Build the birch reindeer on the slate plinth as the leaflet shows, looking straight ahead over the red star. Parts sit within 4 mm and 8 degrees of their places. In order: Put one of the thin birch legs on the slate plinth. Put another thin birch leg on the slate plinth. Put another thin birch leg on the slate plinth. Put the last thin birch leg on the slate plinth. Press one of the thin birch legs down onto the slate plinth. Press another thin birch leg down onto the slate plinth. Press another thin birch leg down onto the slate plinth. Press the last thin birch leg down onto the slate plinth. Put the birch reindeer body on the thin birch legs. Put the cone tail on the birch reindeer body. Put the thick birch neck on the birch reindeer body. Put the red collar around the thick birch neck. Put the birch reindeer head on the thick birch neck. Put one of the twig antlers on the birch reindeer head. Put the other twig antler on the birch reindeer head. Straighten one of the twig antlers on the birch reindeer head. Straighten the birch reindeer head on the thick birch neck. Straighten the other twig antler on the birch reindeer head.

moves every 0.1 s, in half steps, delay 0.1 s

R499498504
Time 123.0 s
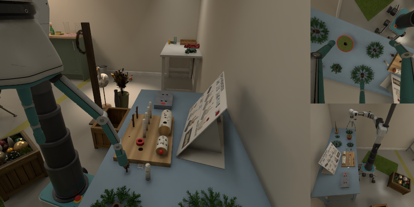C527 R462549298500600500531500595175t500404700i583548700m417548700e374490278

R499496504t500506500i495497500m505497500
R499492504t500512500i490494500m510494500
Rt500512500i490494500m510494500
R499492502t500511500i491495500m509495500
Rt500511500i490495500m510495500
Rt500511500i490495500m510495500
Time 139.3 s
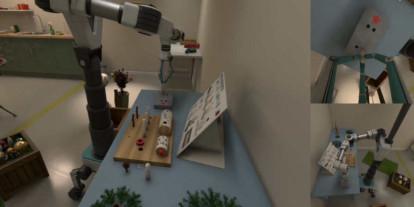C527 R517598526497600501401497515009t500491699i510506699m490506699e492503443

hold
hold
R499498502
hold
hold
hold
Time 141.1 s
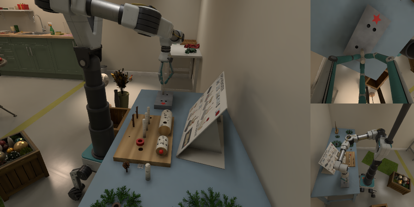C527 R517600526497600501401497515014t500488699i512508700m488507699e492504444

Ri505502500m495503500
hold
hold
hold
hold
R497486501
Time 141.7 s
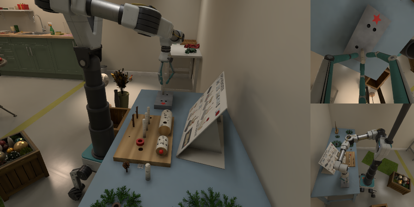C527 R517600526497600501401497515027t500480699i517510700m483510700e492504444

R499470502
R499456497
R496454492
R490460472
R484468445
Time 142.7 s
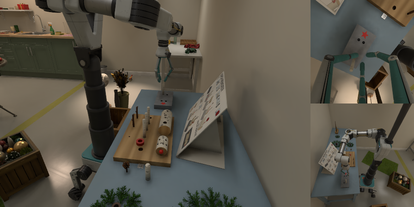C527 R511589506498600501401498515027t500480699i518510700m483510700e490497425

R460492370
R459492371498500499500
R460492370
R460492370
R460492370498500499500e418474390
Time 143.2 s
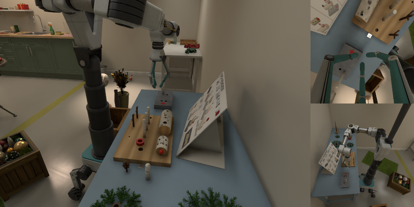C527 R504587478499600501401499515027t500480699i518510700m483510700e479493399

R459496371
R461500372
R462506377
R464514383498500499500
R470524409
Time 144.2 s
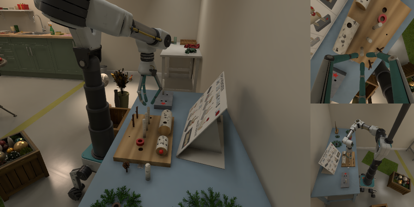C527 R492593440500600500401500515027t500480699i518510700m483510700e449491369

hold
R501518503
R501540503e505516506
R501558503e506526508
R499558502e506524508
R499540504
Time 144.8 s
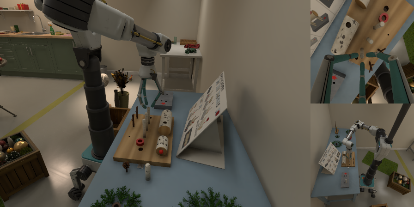C527 R493598440500600500401500515027t500480699i518510700m483510700e450493370

hold
R499504502
hold
R499498502
hold
Rt500504500i496497500m504497500
hold
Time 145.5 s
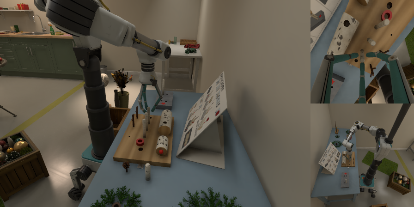C527 R493604440500600500401500515027t500480699i518510700m483510700e451495371

Rt500504500i495498500m504497500
Rt500504500i495498500m505498500
Rt500504500i495498500m504498500
Rt500504500i496497500m504498500
Rt500504500i495497500m504497500
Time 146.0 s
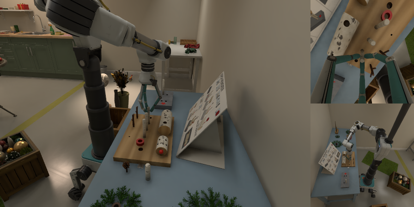C527 R493604440500600500401500515013t500487699i511507700m489506700e451495371

Rt500502499i496497498m504497498
Rt500506498i491495496m509495496
Rt500510495i486492493m514492493
R499490502t500511496
R499474502
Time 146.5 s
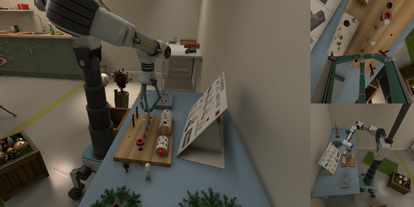C527 R493604440500600500401500515009t500488699i509505699m491505699e451495371

R500460506m513493495
R503456516
R509460537
R521466566
R533470594
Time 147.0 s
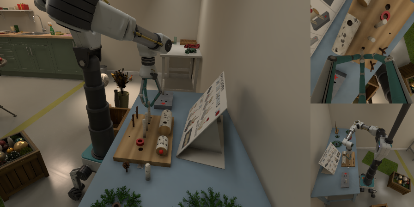C527 R494597443500600500401500515009t500488698i509505699m491505699e451493371

R541474616e588500572
R545478630
R545480634
R545484636
R545486636
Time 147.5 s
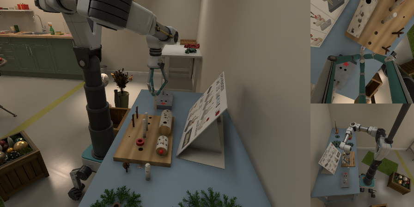C527 R502592466500600499401500515009t500488698i509505699m491505699e469493387

R545486634503500499500
R545486634
R545486634
R545488636e552504620
R545492636
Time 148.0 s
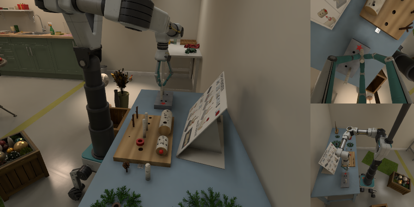C527 R512590494499600500401499515009t500488698i509505699m491505699e484496410

R547496635
R543504627
R539514615
R530526591
R517534558
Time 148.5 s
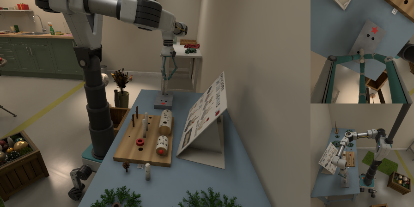C527 R522590520499600500401499515009t500488698i509505699m491505699e492498436

R509532530
R503520511
hold
hold
hold
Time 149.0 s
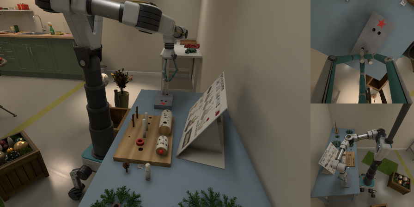C527 R523595526500600500401500515009t500488698i509505699m491505699e492502445

hold
hold
R498498499
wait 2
R499502497499500502500t500509497m513492494
R499504497501500503500
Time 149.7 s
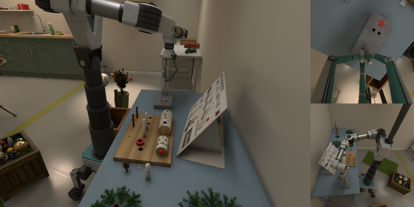C527 R523595525500600500401500515009t500488698i509505699m491505699e492502444

R499508497
R498506499501500503500
R497506501
R497506501
R497506501
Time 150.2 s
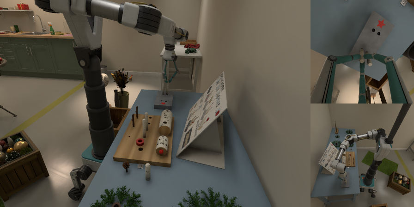C527 R523597525498600501401498515009t500488698i509505699m491505699e492503444

R499508502
R499512502
R499516502
hold
R497508501
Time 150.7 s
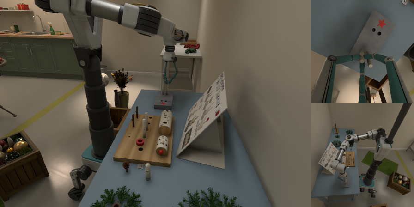C527 R523599525498600501401498515009t500488698i509505699m491505699e492504444

hold
hold
R499498502
hold
Ri488492495m513492495
R499500502
R499498502
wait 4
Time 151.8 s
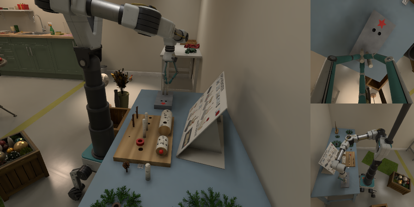C527 R524599525498600501401498515009t500488699i509505699m491505699e492504444

R497500501t500505499i494496498m507496498
R497504501t500501500i500500501m500500501
Rt500499500i501500500m499500500
Rt500498500i501501500m499501500
Rt500498500i502501499m499501499
Rt500497500m498501500
Rt500495500i506504500m494503500
Ri506503500
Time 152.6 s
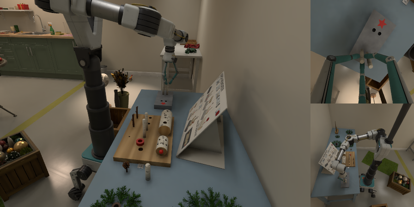C527 R523600525498600501401498515015t500485699i511507699m488507699e492505444

Rt500497500m496503500
Ri502501500
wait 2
R497488501t500499500
R497472501
R498454499
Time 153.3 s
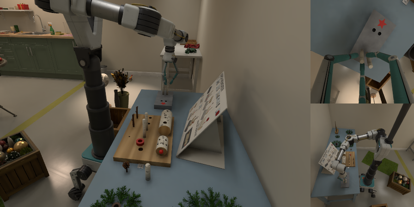C527 R523600525498600501401498515027t500480699i517510699m483510699e492505444

R496446492
R490448474
R480454443
R469464412
R462474389498500499500
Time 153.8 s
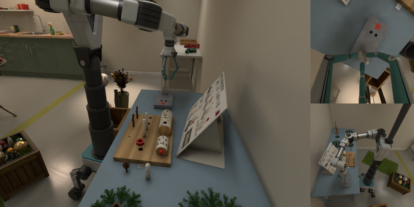C527 R522590521498600501401498515027t500479699i517510699m483510699e492499439

R456486375
R453492370
R453498370
R453500370
R453504372
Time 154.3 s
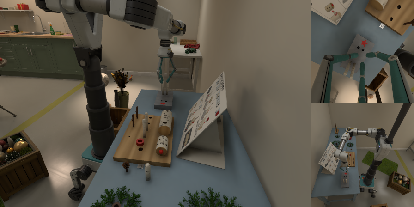C527 R514587496499600501401499515027t500479699i517510699m483510699e486495413

R453504372
R455504372498500499500
R455502372e417484392
R455502372e408482393
R455502372e402482399
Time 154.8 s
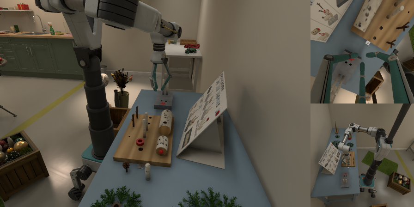C527 R505588468500600501401500515027t500479699i517510699m483510699e472493389

R455504372e396486406
R453506372e389488412
R454510374e385490419
R458512382e388494431
R465516401498500499500e404496446
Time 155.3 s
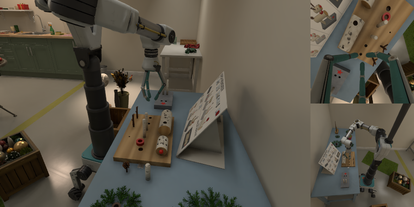C527 R496589441500600501401500515027t500479699i517510699m483510699e450490370

R473520426e429500465
R483518455
hold
hold
hold
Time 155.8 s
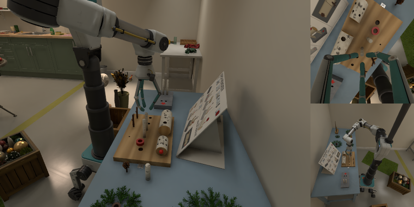C527 R490593426500600500401500515027t500479699i517510699m483510699e437490363

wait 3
R499498504
hold
hold
R501518504
R501538504
R501556504
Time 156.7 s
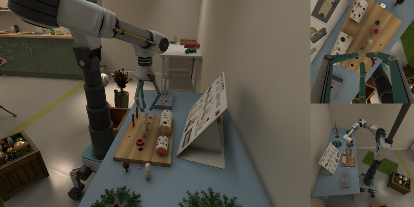C527 R490595426500600500401500515027t500479699i517510699m483510699e437490363

R501556504
R499540502
hold
hold
hold
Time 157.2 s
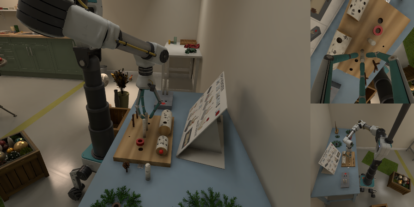C527 R491604426500600500401500515027t500479699i517510699m483510699e439495364

hold
Rt500504500i497498500m504497500
hold
Ri497498500
Rt500504500i497498500m504498500
Ri497498500m504498500
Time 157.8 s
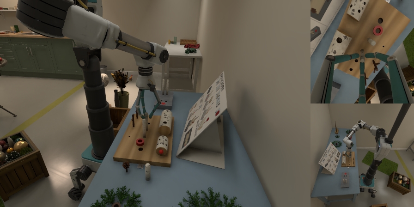C527 R491604426500600500401500515019t500483699i514508699m487507699e439495364

Rt500504500i497498500m504498500
Rt500504500i497498500m504498500
Ri496498500m504498500
Rt500501500i498499499m503498499
Rt500504498i493496497m508495496
Rt500509496i488493494m513493494
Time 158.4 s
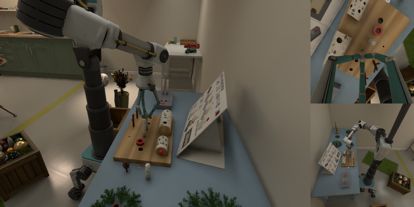C527 R491604426500600500401500515011t500488699i511506700m491506700e439495364

Rt500510496i487493495m513493494
R499490504
R499474504i487493495
R500460506m512493495
R502456513
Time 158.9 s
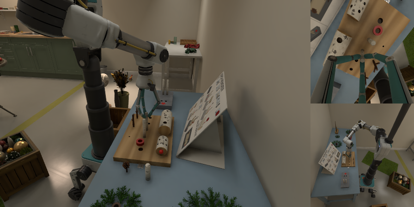C527 R491603426500600500401500515009t500489698i510506699m492505699e439494364

R507460536
R517468564e549492524
R526474596e580496545
R533480620
R538482632
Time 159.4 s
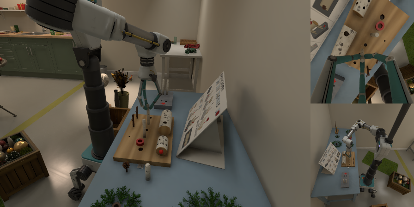C527 R493595434500600500401500515009t500489698i510506699m492505699e445492367

R538486638
R538488638
R536490637e592516592
R538490638e587512597
R536492637e581510601
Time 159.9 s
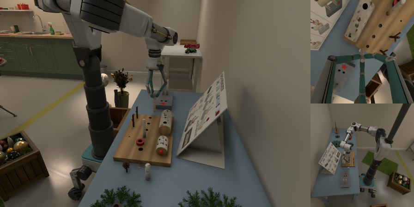C527 R501593462500600500401500515009t500489698i510506699m492505699e467495384

R538494638503500499500i488492495e575510608
R538496638e567514612
R536500629
R532506617
R524512590
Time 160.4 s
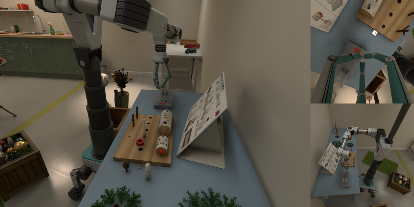C527 R509592490500600500401500515009t500489698i510506699m492505699e483497408

R515518559
R507518530
R500512513
R499506504
hold
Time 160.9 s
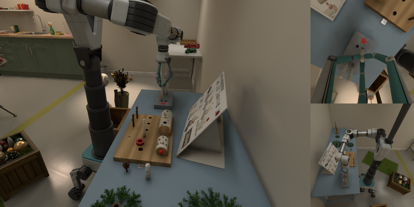C527 R513595502500600500401500515009t500489698i510506699m492505699e487501419

hold
hold
R499500502
R499504504499500502500
R499506504
R499506504
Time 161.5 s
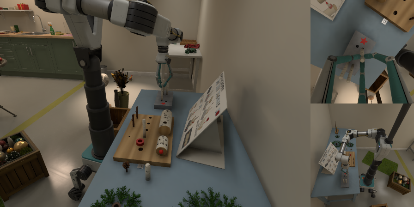C527 R513596502500600501401500515009t500489698i510506699m492505699e487501419

R497506503
R497506503
R497506501
R499508502
R499512502
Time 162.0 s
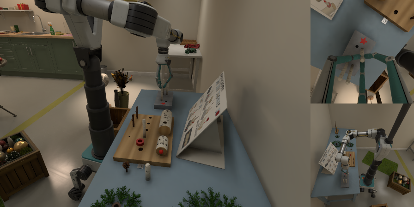C527 R513598502499600501401499515009t500489698i510506699m492505699e487502420

R499516502
hold
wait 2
R499498502
hold
hold
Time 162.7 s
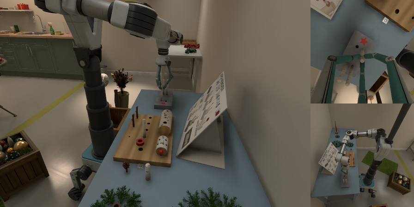C527 R513599502499600501401499515009t500489698i510505698m492505699e487503420

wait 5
Rt500508497m511493495
Rt500504499i494496498m505497498
R497504501t500499500i500500501m500500501
Ri501501500m499501500
R497506501t500499500i501501500m499501500
Rt500498500i502501499m498501499
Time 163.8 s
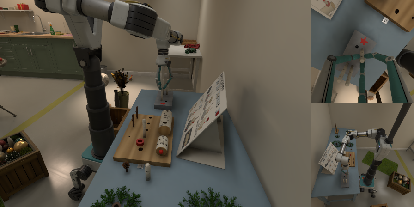C527 R513599502499600501401499515012t500487699i511506699m490505699e487503420

Rt500497500i503501500m497502500
Rt500494500i505503500m493504500
hold
Rt500497501
Rt500499501
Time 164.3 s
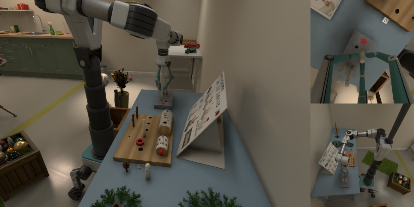C527 R513600502499600501401499515025t500480699i517509699m484509699e487503420

Ri501501501
Rm499500500
R499486502
R499468502
R498452499
R496444492
R490448472
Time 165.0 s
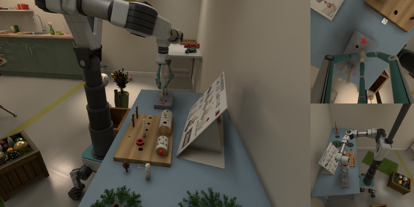C527 R513596502499600501401499515028t500480700i518510700m482510699e487501419

R483454440
R472466409
R465478386
R463486373
R462494368
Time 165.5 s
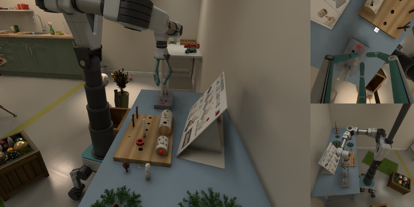C527 R509588489500600501401500515028t500480700i518510700m482510699e482496406

R462498368
R462502370e415484397
R462502370e410478402
R462502370e402478406
R462504368498500499500e393486409
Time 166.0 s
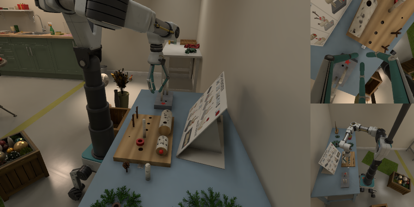C527 R502587461500600501401499515028t500480700i518510700m482510699e466492383

R462504368e386490415
R460506368e383490425
R462506368
R462510375
R465512380
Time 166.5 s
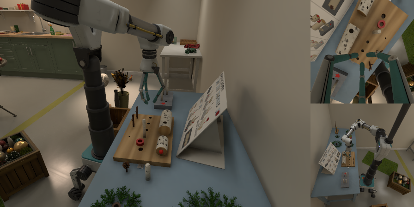C527 R494589433500600501401500515028t500480700i518510700m482510699e443489365

R469516400
R478520426
R486518458
hold
hold
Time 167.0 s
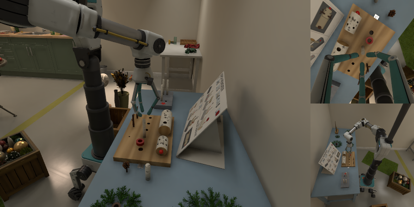C527 R488593413500600501401500515028t500480700i518510700m482510699e425489358

R499498502
hold
hold
R501518503
R501540503498500499500
R501556503
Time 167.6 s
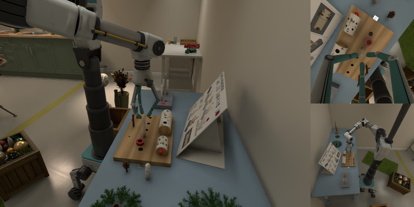C527 R488594412500600500401500515028t500480700i518510700m482510699e425490358

R501556503e515518507
R499540504
hold
hold
hold
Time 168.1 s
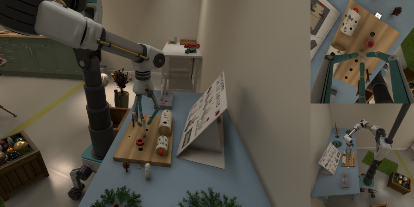C527 R489604412500600499401500515028t500480700i518510700m482510699e428493360

hold
Rt500505500i495497500m504498501
hold
Rt500505500i495497500m504498500
Rt500505500i495497500m506497500
Rt500505500i495497500
